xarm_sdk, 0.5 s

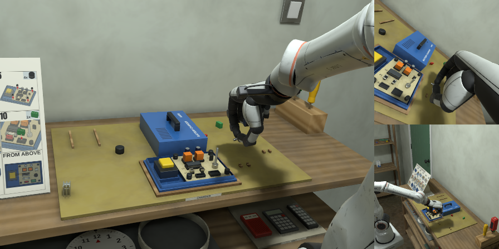R 499 -194 914, 11 -8 -99, 97 -21 13, 0, tips 25 55 154, 26 75 156, 9 63 92, -14 59 82, -31 58 74. Base. Camera -108 389 1310, 75 -52 -41, -53 -84 9
arm.set_servo_cartesian([499.0, -193.6, 913.9, 172.7, 3.0, 77.6])
arm.set_gripper_position(0)
arm.move_thumb(24.7, 54.8, 154.2)
arm.move_index(26.4, 75.3, 156.2)
arm.move_middle(9.4, 62.9, 92.1)
arm.move_ring(-14.4, 59.4, 82.1)
arm.move_little(-30.6, 58.5, 74.1)
base.move(0.0, 0.0, 0.0)

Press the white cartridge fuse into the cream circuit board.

arm.set_servo_cartesian([501.5, -85.7, 897.1, 173.1, 3.0, 79.4])
arm.set_gripper_position(2)
arm.move_thumb(24.4, 57.5, 153.1)
arm.move_index(26.5, 72.6, 154.7)
arm.move_middle(9.4, 62.9, 92.0)
arm.move_ring(-14.7, 59.8, 82.0)
arm.move_little(-30.0, 58.4, 73.9)
